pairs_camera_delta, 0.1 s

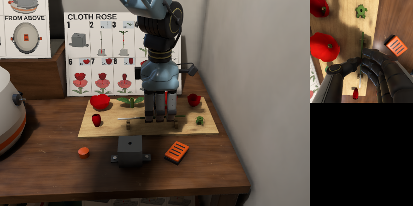R 11 32 723, -1 82 57, 7 56 -82, 0, tips 0 -11 175, 30 11 178, 0 11 178, -30 11 178. Base. Camera 482, 1 -83 -55

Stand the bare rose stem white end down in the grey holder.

position x=-4 y=-28 z=-29 rotation rx=+7.0 ry=-2.6 rz=-7.6 thumb thumb_x=+0 thumb_y=+13 thumb_z=-6 index index_x=+0 index_y=-8 index_z=-3 middle middle_x=+0 middle_y=-8 middle_z=-3 ring ring_x=+0 ring_y=-8 ring_z=-3 | base forward=+0 left=+0 turn_left=+0.0
